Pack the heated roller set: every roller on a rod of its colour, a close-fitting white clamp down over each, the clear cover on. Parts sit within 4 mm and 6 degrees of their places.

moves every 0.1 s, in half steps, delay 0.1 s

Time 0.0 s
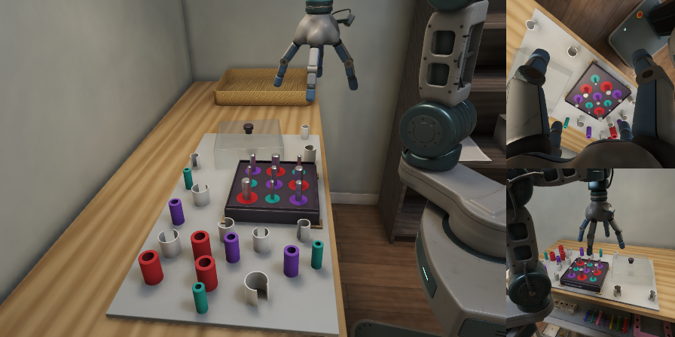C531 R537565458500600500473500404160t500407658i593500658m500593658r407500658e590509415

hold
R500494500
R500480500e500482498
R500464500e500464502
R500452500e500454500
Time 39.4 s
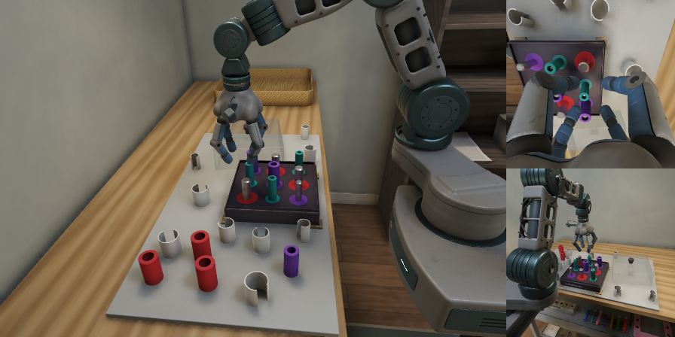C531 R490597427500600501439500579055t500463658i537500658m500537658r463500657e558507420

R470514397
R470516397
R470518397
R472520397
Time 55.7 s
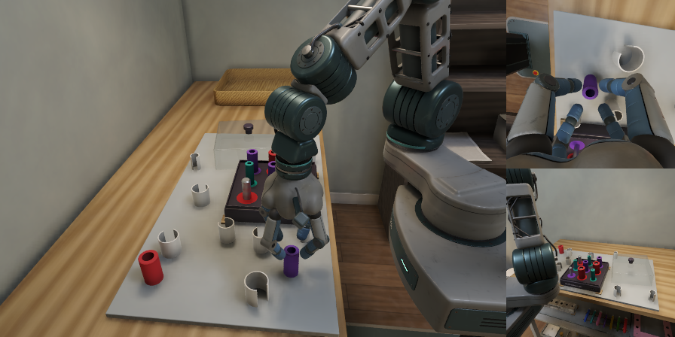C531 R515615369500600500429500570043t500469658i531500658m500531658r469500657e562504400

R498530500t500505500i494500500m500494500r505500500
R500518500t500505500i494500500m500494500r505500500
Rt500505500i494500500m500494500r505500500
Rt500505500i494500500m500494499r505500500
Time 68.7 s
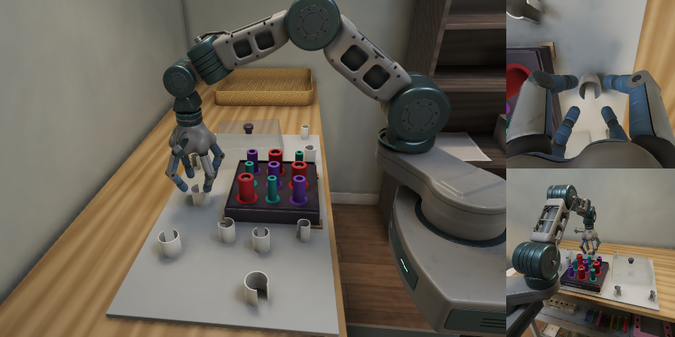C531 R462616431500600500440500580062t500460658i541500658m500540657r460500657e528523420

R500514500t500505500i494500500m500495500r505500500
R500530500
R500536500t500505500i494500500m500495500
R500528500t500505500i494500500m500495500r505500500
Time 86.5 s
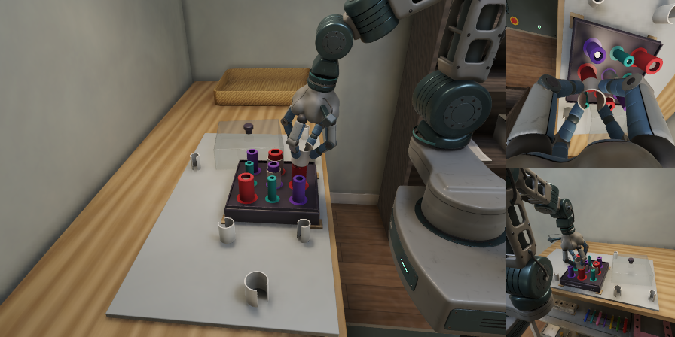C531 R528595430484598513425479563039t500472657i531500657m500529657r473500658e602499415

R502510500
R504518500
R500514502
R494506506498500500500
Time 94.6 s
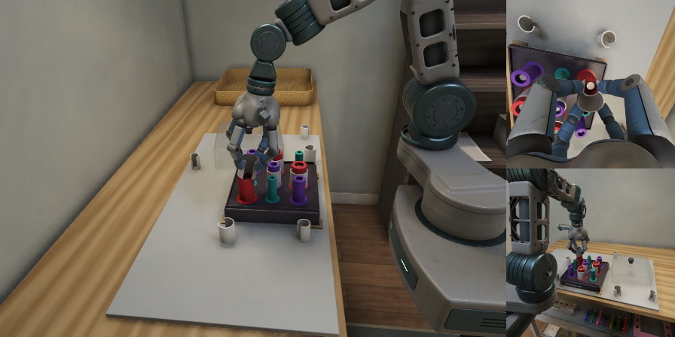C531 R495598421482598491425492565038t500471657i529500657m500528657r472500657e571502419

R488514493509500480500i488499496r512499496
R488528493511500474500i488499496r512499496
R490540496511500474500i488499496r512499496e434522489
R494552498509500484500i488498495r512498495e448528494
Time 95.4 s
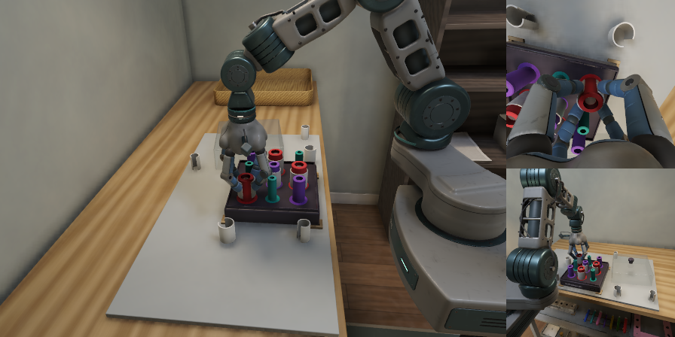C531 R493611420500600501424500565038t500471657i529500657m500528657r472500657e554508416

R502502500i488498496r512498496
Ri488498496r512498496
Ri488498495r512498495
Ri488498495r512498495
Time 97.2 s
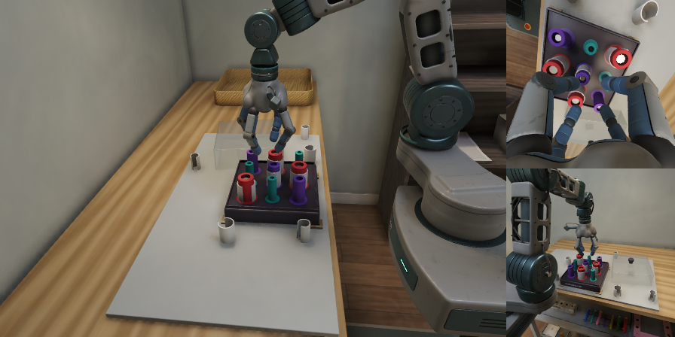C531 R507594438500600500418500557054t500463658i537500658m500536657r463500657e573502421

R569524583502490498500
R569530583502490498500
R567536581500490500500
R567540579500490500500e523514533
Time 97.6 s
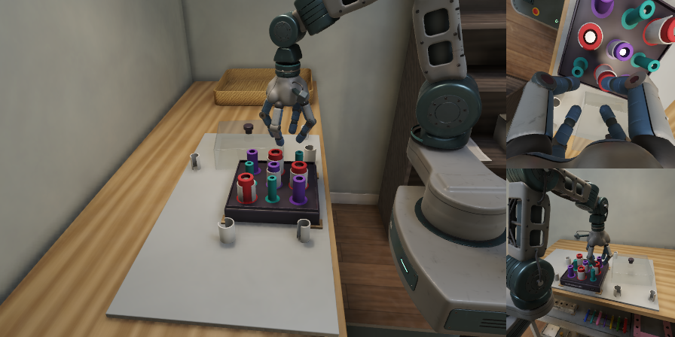C531 R522599456500600500413500550054t500463658i537500658m500536657r463500657e579502425

R565546577502490500500
R563552575502490500500
R551554562502490500500
R536550544500492500500
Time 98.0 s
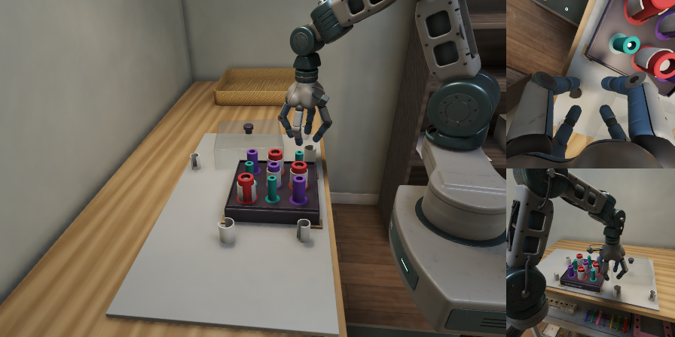C531 R535609473500600500410500543054t500463658i537500658m500536657r463500657e583506433

R521534523
R508516508
hold
hold
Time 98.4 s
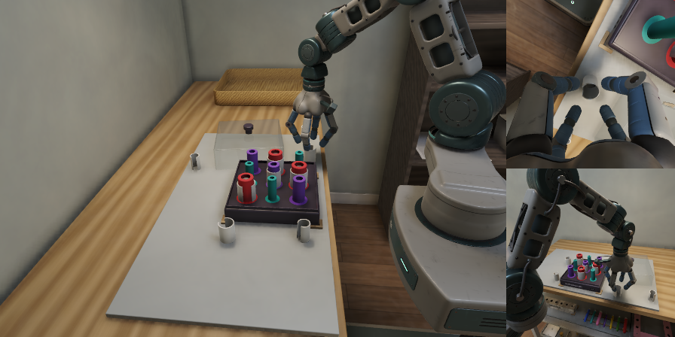C531 R540616479499600499408500540054t500463658i537500658m500536657r463500657e582509438

hold
R500514500t500505500i495500500m500496500r504500500
R500528500
R500534500t500505500i495500500m500496500r504500500
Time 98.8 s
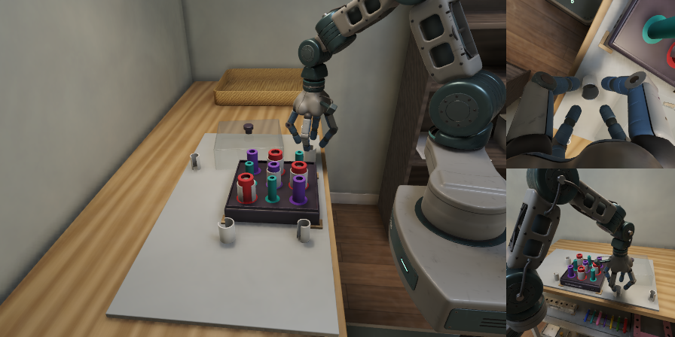C531 R540617479500600500408500540052t500464658i536500658m500535657r464500657e582509438

R500530500t500505500i495500500m500496500r504500500
R500518500502502500500t500505500i495500500m500496500r504500500
Rt500505500i495500500m500496500r504500500
Rt500505500i495500500m500496500r504500500
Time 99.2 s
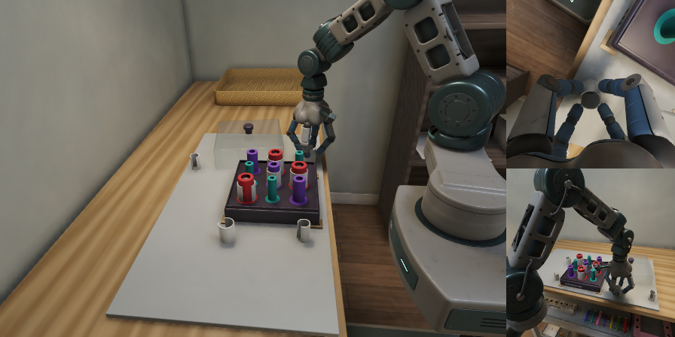C531 R540623479500600500409500541040t500471658i530500658m500530657r469500657e580511440

Rt500505500i495500500m500496500r504500500
Rt500505500i495500500m500496500r504500500
R500496500t500500499i499500500m500501500r504500500
R500474500t500502499i497500499m500498499r501500500
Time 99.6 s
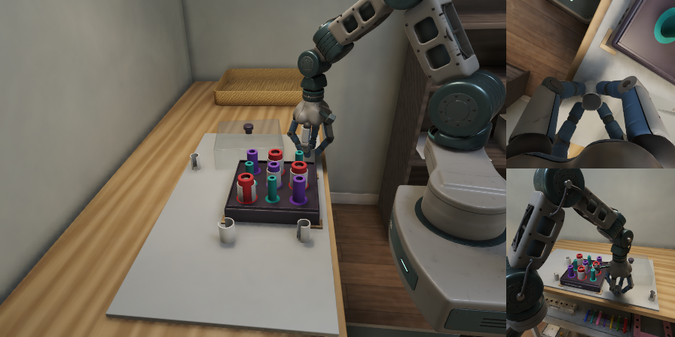C531 R540623479500600500409500541033t500476658i525500658m500527658r473500657e580511440

R498448498498502498500t500506498i492500497m500493497r505500498
R495422484498510496500t500509497i488500495m500488496r509500496
R487408467498516492500t500510496i486500494m500486495r512500495
R480412445496520490500t500509496
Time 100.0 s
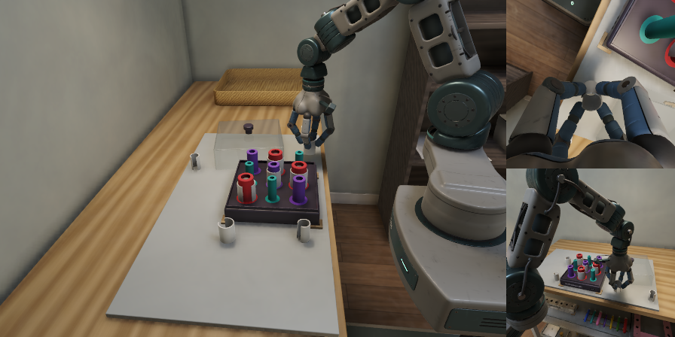C531 R540613478501600500410501544031t500477658i524500658m500527657r474500657e582507436

R473426427496520490500
R470444413496520490500e506486460
R468456405496520490500
R466468398494522490500
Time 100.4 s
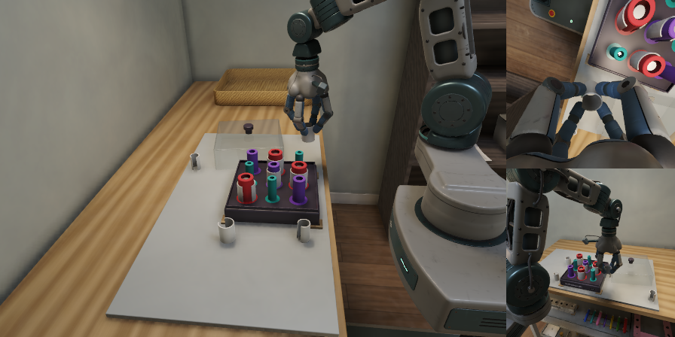C531 R535597464507600498417507556030t500477658i524500658m500526657r475500657e584502427

R462480396494520490500
R462488394494520490500
R465494392494520492500
R463502392496520492500
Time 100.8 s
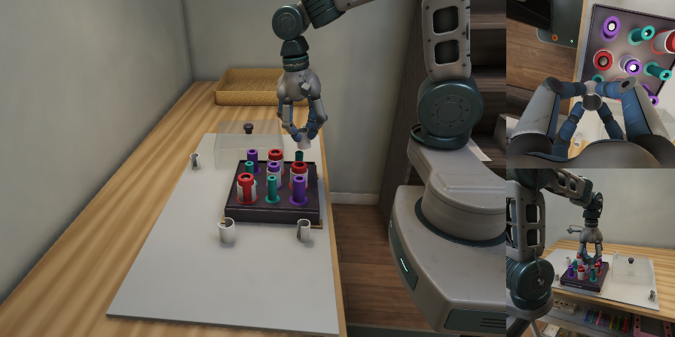C531 R529592442514599494427514567030t500477658i524500658m500526657r475500657e582501421

R464510396496520492500
R472518417496516492500
R482520443496512494500
R491514472
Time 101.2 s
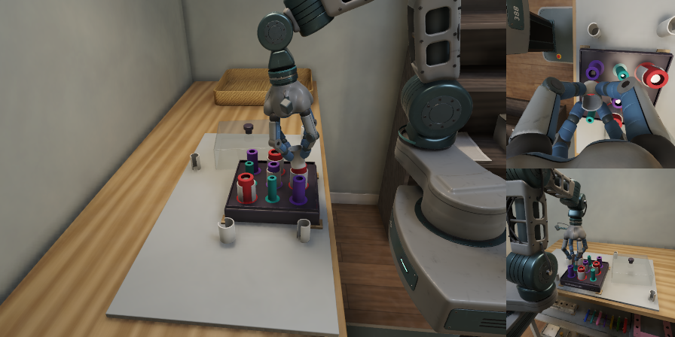C531 R522594421518598491438519576030t500477658i524500658m500526657r475500657e575500418

hold
Rt500506498i491500496m500491497r507500497
R500500500m500491496
hold
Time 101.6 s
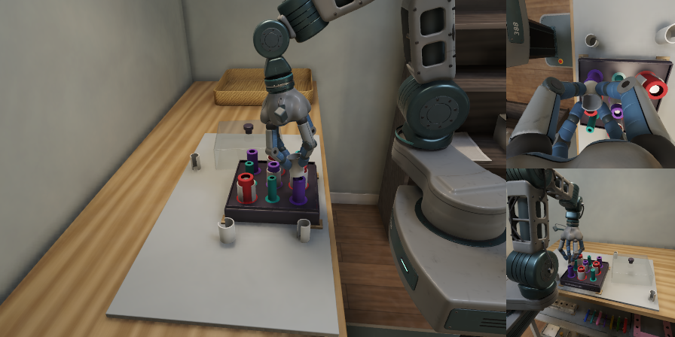C531 R521595418520597489441521578031t500477658i524500658m500527658r474500657e573501418

R500504498
R500512496502500502500
R502514494
R506508492
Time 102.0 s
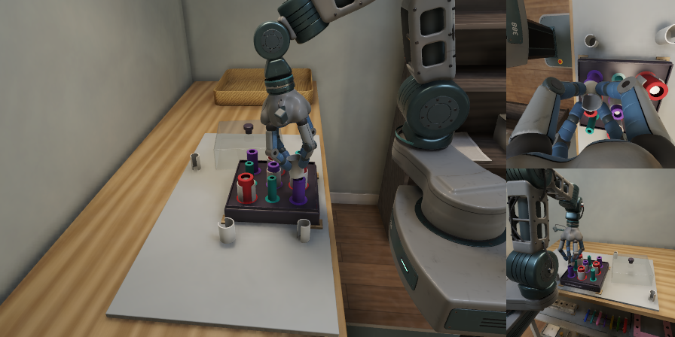C531 R521597417519598489441520578031t500477658i524500658m500526657r474500657e573501418

R510506494504500506500
R512510495509500516500
R512520493515500525500
R510534492517502527500t500507497i490500496r508500496
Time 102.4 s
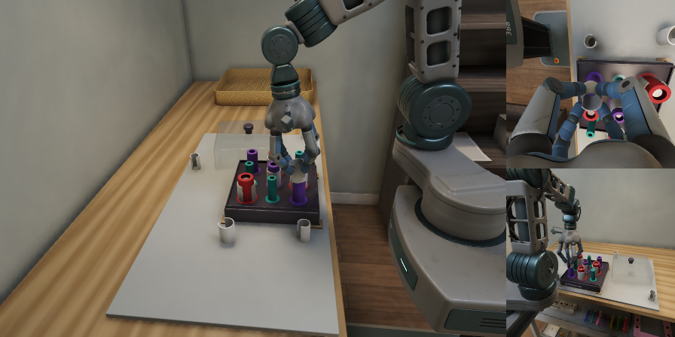C531 R523599416513599493439514578031t500477658i524500658m500526657r474500657e577500416

R508546496513500521500i489500495m500489496r510500496
R504554500t500508496i488500494m500488495r511500495
R502550500i487500494m500487495
R500536500
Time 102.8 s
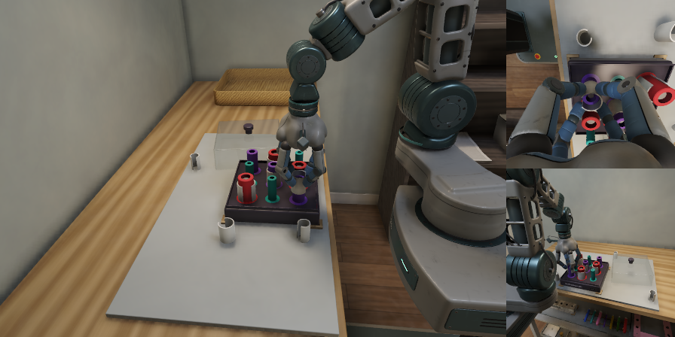C531 R524608415499600501439499579030t500477658i524500658m500526657r474500657e582499415

R500518500500500502500t500508497
hold
hold
hold
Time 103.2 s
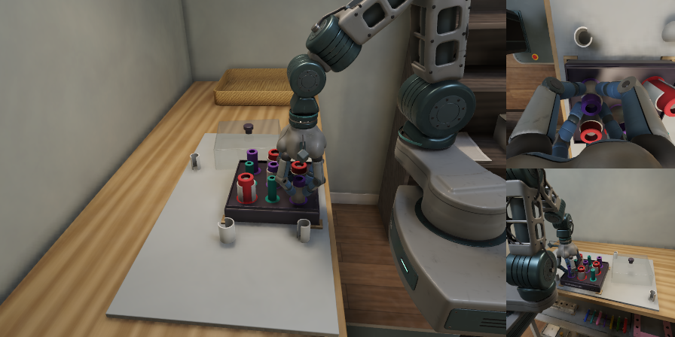C531 R524613415499600501439498579030t500477657i524500657m500526657r475500657e579500415

R500500498t500504499i494500498m500494498r506500498
R500502498t500500499i499500500m500501500r501500500
Rt500498500i502500500m500502500r498500500
R498496500t500496500i504500500m500504500r496500500
R500476500t500492500i507500499m500507500r492500500
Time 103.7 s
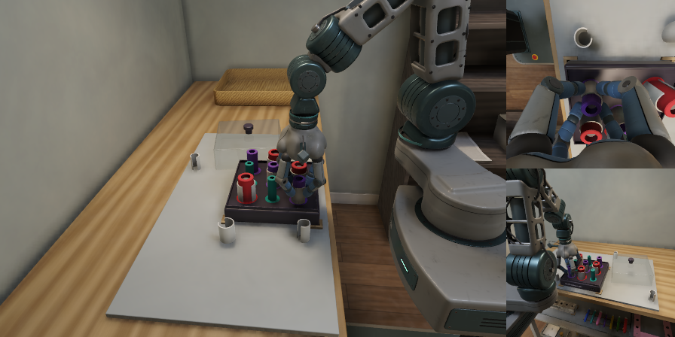C531 R524613415499600501439498579034t500475657i526500658m500528657r473500657e579500415

R498454502i507500499m500506500
R487436511i504500500m500502500r497500500
R471432525
R448450544r501500500
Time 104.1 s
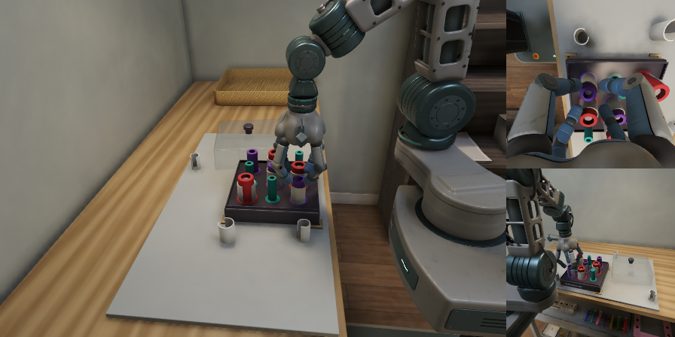C531 R522603417498600501439498579047t500468657i532500657m500534657r467500657e584499415

R431474557500500498500
R421492567e427518521
R419500569
R423504569
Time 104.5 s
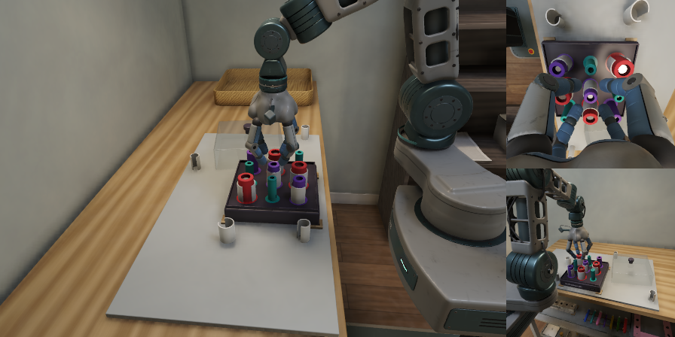C531 R507597429500600501439499579046t500468657i532500658m500533657r467500657e575500417

R419506567
R419510565
R421512567
R421514567500498500500
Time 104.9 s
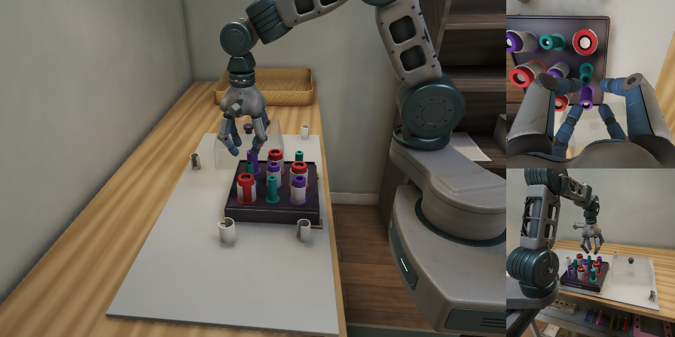C531 R491599442500600500439500579046t500468657i532500658m500533657r467500657e558506423

R421516567
R421518567
R421520565
R421526563
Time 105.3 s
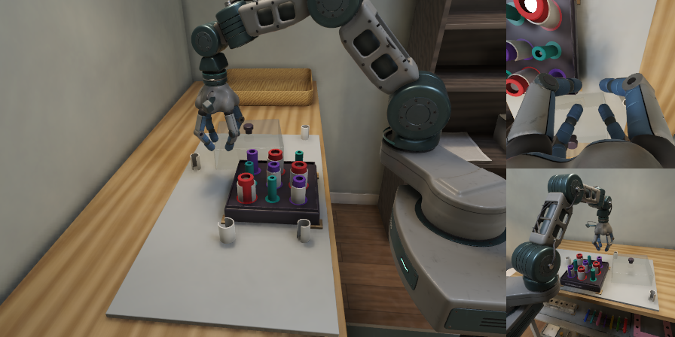C531 R474602456501600500438501578046t500468657i532500658m500533657r467500657e540516430

R423530563
R425538563
R430546557
R448548540
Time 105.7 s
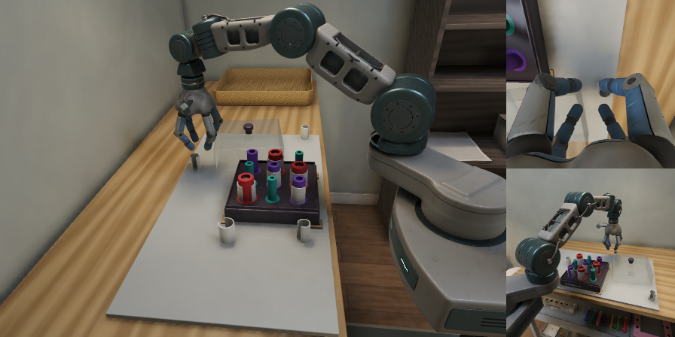C531 R458609469501600500438501578046t500468657i532500658m500533657r467500657e523530436

R471542523
R488524509
R494510504
Re502510502
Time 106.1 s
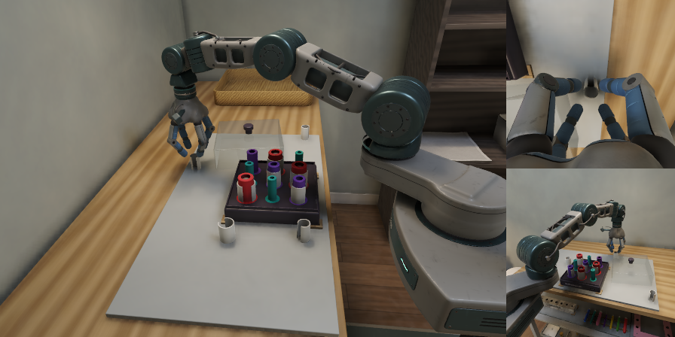C531 R453616474500600500438500578046t500468657i532500658m500533657r467500657e515542438

R500500500500500500500
hold
hold
R500514498t500505500i495500500m500495500r504500500
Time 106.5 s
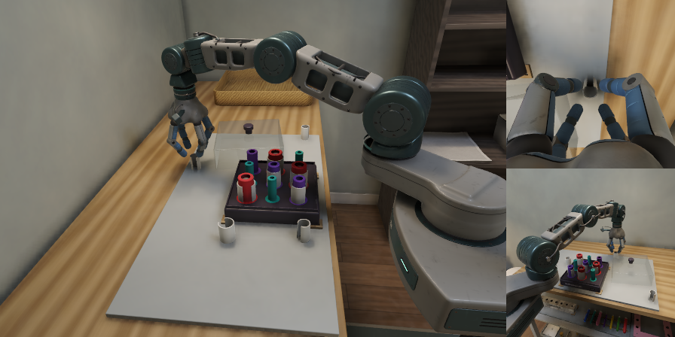C531 R452616474500600500438500578046t500468657i532500658m500533657r467500657e515544438

R500528500
R500534500t500505500i494500500m500495500r504500500
R500530500t500505500i494500500m500495500r504500500
R500518500t500505500i494500500m500495500r504500500
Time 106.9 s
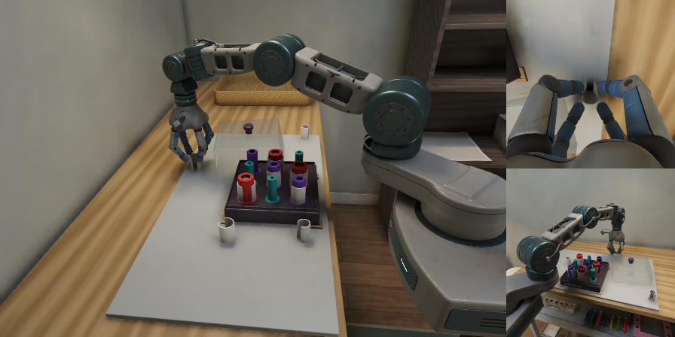C531 R452622473500600500438500578036t500473657i527500658m500528657r471500657e515545438

Rt500505500i494500500m500495500r504500500
Rt500505500i494500500m500495500r504500500
Rt500505500i494500500m500495500r504500500
Rt500501500i499500500m500499500r504500501
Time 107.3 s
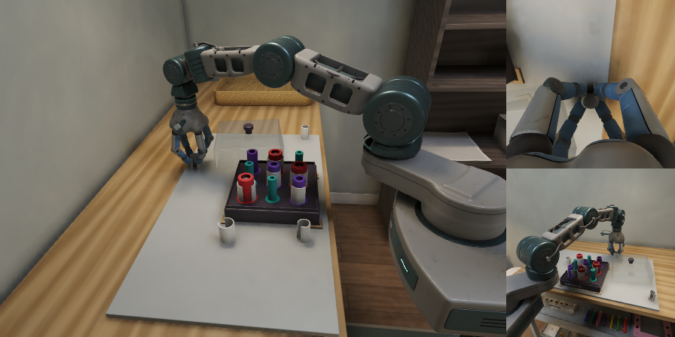C531 R452623474500600500438500578025t500479658i521500658m500523658r476500657e514546439

R502496500t500502499i497500499m500497499r501500500
R504476498500500502500t500505497i492500496m500492496r506500497
R508452494t500508496i487500493m500488494r510500494
R523430477498500506500t500506497i490500495m500490495r508500496
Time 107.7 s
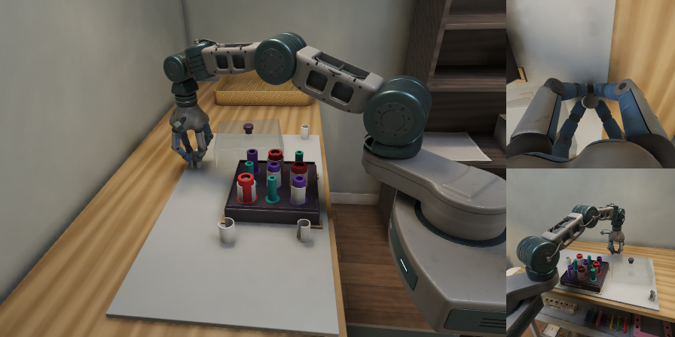C531 R453620474499600500438499578024t500480657i520500658m500522658r477500657e515545439

R542422458496500508500m500491496
R562428445496500508500m500490496r508500497
R571440435496500508500t500507497i489500495m500489495r509500496
R573452429494500508500t500508497i488500495m500488495r511500496
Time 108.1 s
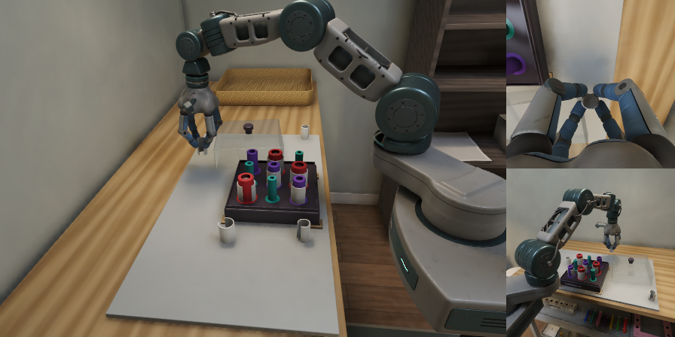C531 R462605465494600499438497578023t500480657i519500657m500522657r477500657e528527436

R575458427494500508500i487500494m500487494r511500495
R579464427494500508500e599444472
R579470425494500508500
R581476425494500508500
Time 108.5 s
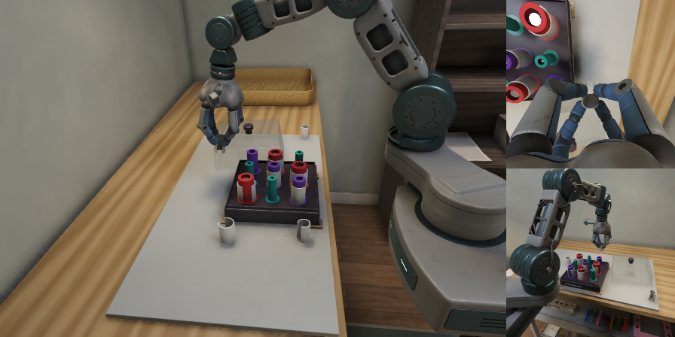C531 R478597450487599496438496579023t500480657i519500658m500522657r478500657e549512430

R579480423496500506500
R579484421496500506500
R581488423494500508500
R581496423494500508500
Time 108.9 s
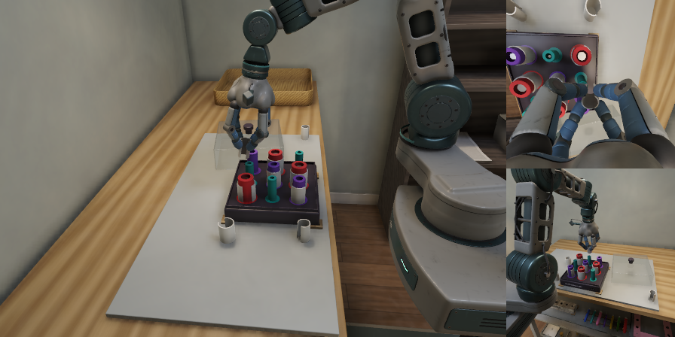C531 R495593434482598493439494579023t500480657i519500658m500522657r478500657e569503423

R577504427496500508500
R561514443496500506500
R542522462t500507497i489500495m500489495r509500496
R519516481i488500494m500488495r510500495
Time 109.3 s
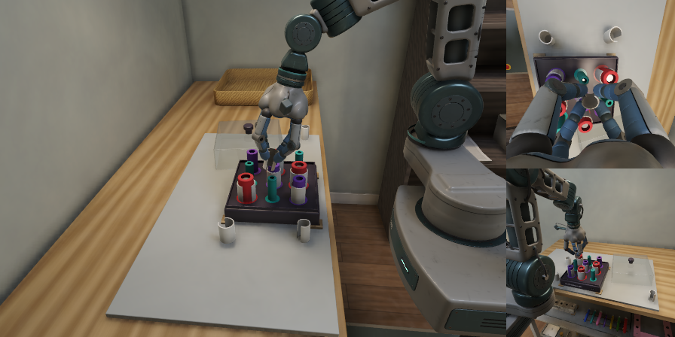C531 R510594421476597491439493579023t500480657i519500658m500522657r478500657e588499417

R506506494498500500500t500505498i491500496m500491497r507500497
hold
Rm500491496
R498500500
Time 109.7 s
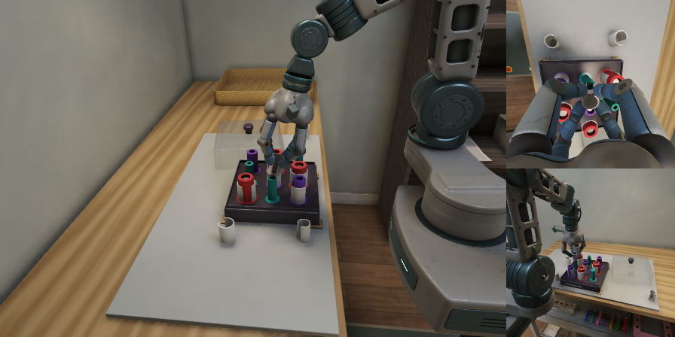C531 R511595419476597490440493579023t500480657i519500658m500522658r477500657e590499417

hold
R500502500
R500508498502500500500
R498514494
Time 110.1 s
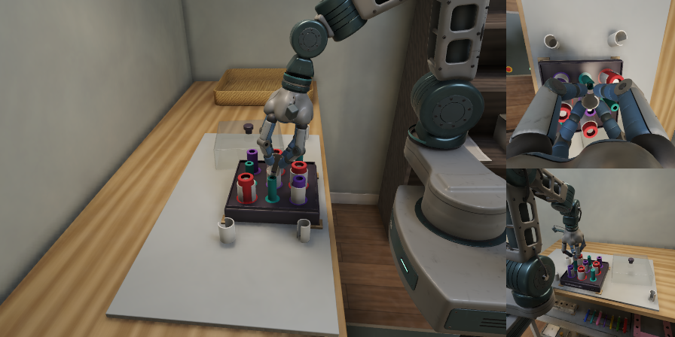C531 R511596419476597490440493579023t500480657i519500658m500522657r477500657e590499417

R494512494
R490508496502502498500
R488506495507500488500
R486512493511500474500
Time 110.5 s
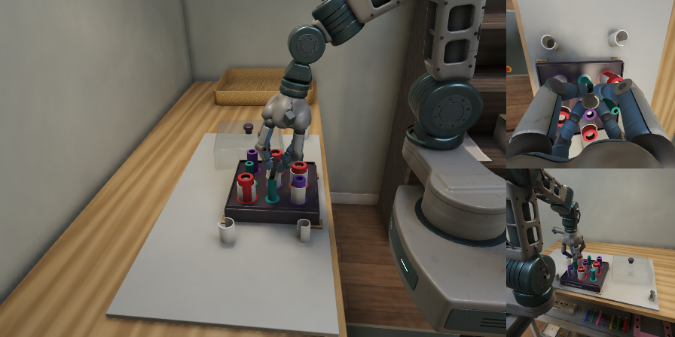C531 R510598418477597492440493580023t500480657i519500658m500522657r477500657e588499417

R484526493513500469500
R486542493513500469500t500506497i490500495m500490495r509500496
R492552496509500480500t500507497i488500495m500488495r510500496
R498554498t500505498i491500496m500491496r508500497
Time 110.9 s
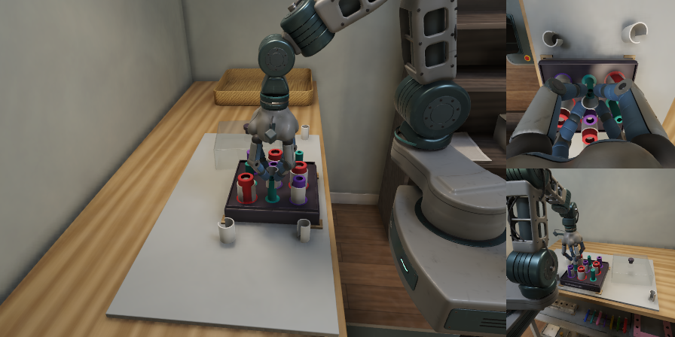C531 R508605417498600500438499579023t500480657i519500658m500522657r477500657e572501416

R502542500t500506498
R500526500t500507497i489500495m500489495r510500496
R500512500t500506497i490500495m500490496r508500496
Ri491500496m500491496
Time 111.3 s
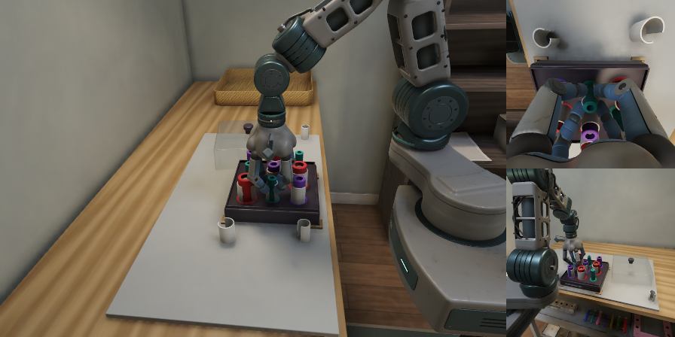C531 R508613417499600501439499579023t500480657i519500658m500522657r477500657e565502415

Rt500505498r508500497
R500500500
hold
Rt500503499i495500498m500495498r504500498
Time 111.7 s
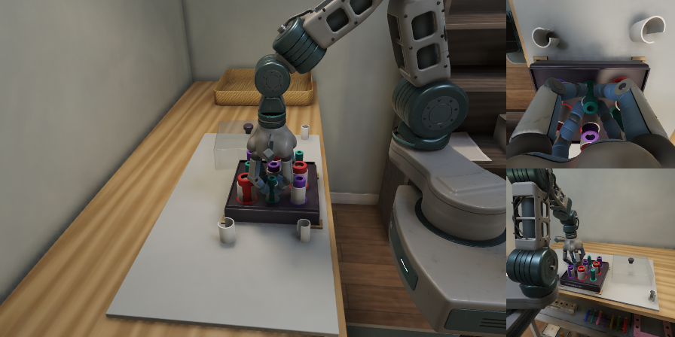C531 R508613417499600501439499579023t500480657i519500658m500522657r477500657e565503415

R500502500t500501500i501500500m500501500r500500499
Rt500498500i502500500m500502500r498500500
Rt500496500i504500500m500504500r496500500
R500486500t500489499i513500499m500510499r489500500
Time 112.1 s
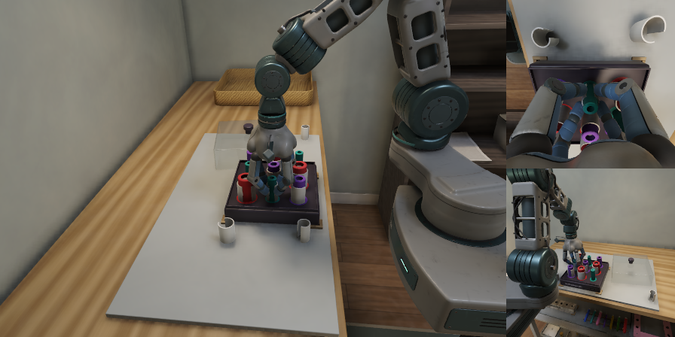C531 R508613417499600501439499579027t500478658i521500658m500524658r476500657e565503415

R500462500t500489500i511500500m500509500
R503438514500502500500t500493500m500506500r495500500
R512426539500504500500i503500500
R523436567500506498500
